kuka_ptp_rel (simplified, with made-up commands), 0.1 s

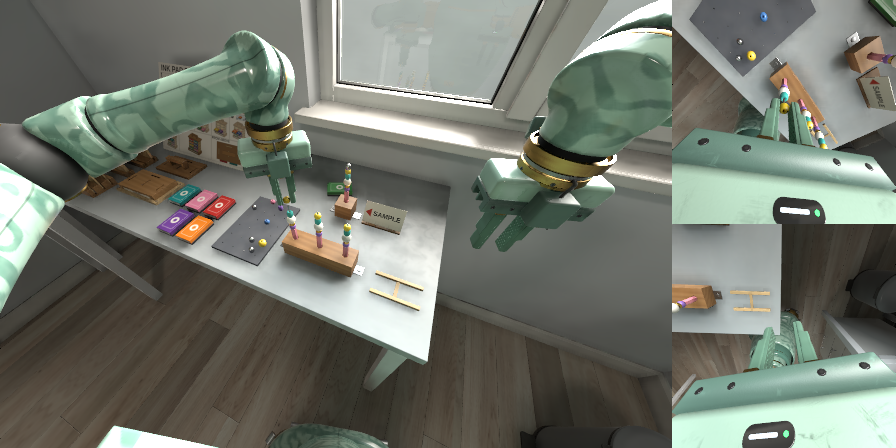R joints 136 47 -108 121 -100 102 -142, 440 -188 212, 0 1 -100, 0 -100 -1, 26. L joints 104 36 -77 101 137 -128 135, 528 158 178, 1 0 -100, 42 -91 1, 14. Torso joints 205. Base. Camera 206 11 475, 66 9 -74, 14 -99 0

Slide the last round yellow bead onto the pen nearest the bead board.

L: PTP_REL {A1 -0.90, A2 -0.13, A3 0.82, A4 -0.08, A5 -0.23, A6 -0.73, A7 0.33}
L: GRIP(9.7)
